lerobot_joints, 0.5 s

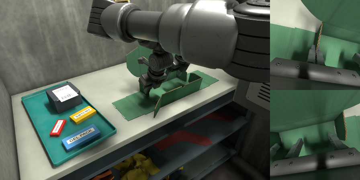R joints 96 -3 -121 92 -60 -19 3, 562 -10 65, 41 2 -91, 4 -100 0, 81. L joints 90 18 -117 106 -63 -35 -2, 554 149 39, 45 2 -89, 4 -100 0, 2. Torso joints 789. Base. Camera -79 560 523, 74 -40 -54, -50 -86 -4
{"right_j1.pos": 96.3, "right_j2.pos": -3.1, "right_j3.pos": -120.7, "right_j4.pos": 92.4, "right_j5.pos": -60.0, "right_j6.pos": -19.2, "right_j7.pos": 2.8, "right_grip.pos": 73, "left_j1.pos": 89.5, "left_j2.pos": 18.5, "left_j3.pos": -116.9, "left_j4.pos": 106.0, "left_j5.pos": -63.1, "left_j6.pos": -34.6, "left_j7.pos": -2.2, "left_grip.pos": 2, "t1.pos": 788.7, "forward.pos": 0.0, "left.pos": 0.0, "turn_left.pos": 0.0}

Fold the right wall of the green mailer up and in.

{"right_j1.pos": 103.2, "right_j2.pos": 11.3, "right_j3.pos": -119.8, "right_j4.pos": 102.1, "right_j5.pos": -59.8, "right_j6.pos": -12.6, "right_j7.pos": -3.1, "right_grip.pos": 69, "left_j1.pos": 87.7, "left_j2.pos": 17.9, "left_j3.pos": -118.4, "left_j4.pos": 106.8, "left_j5.pos": -62.3, "left_j6.pos": -40.6, "left_j7.pos": -0.9, "left_grip.pos": 0, "t1.pos": 788.8, "forward.pos": -0.1, "left.pos": 0.0, "turn_left.pos": 0.0}
